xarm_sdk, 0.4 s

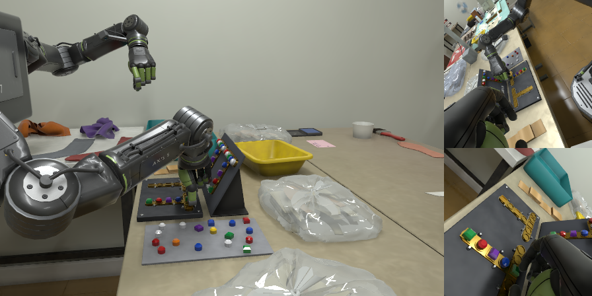R 473 -39 777, 10 2 -99, -1 100 2, 10, tips 18 28 107, 18 63 103, 6 43 74, -9 40 66, -22 39 59. L 340 339 998, 0 0 -100, -17 99 0, 17, tips 17 -25 106, 17 -70 108, 6 -44 74, -10 -40 66, -21 -39 59. Base. Camera 420 -847 1098, 15 96 -23, 99 -15 0
right.set_servo_cartesian([473.4, -38.8, 776.9, 178.8, 5.6, -179.8])
right.set_gripper_position(87)
right.move_thumb(17.6, 28.5, 106.7)
right.move_index(18.3, 63.5, 103.4)
right.move_middle(6.5, 43.1, 74.1)
right.move_ring(-9.5, 40.4, 65.6)
right.move_little(-21.7, 38.9, 59.3)
left.set_servo_cartesian([340.4, 338.7, 997.8, 179.8, 0.0, -170.4])
left.set_gripper_position(152)
left.move_thumb(17.0, -24.6, 106.4)
left.move_index(17.1, -69.9, 107.9)
left.move_middle(6.4, -43.5, 73.8)
left.move_ring(-9.9, -40.1, 65.9)
left.move_little(-21.2, -38.9, 59.3)
base.move(0.0, 0.0, 0.0)

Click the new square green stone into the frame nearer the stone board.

right.set_servo_cartesian([471.2, -44.4, 784.9, 180.1, 5.1, -179.8])
right.set_gripper_position(102)
right.move_thumb(17.6, 28.6, 106.6)
right.move_index(17.3, 67.6, 110.9)
right.move_middle(6.4, 43.2, 74.3)
right.move_ring(-9.5, 40.4, 65.4)
right.move_little(-21.6, 38.8, 59.3)
left.set_servo_cartesian([341.7, 337.8, 997.6, 179.7, -0.1, -170.4])
left.set_gripper_position(154)
left.move_index(17.1, -70.1, 107.9)
left.move_middle(6.4, -43.3, 73.7)
left.move_ring(-9.9, -40.1, 66.1)
left.move_little(-21.1, -39.4, 58.6)
base.move(-0.3, -0.2, 0.0)
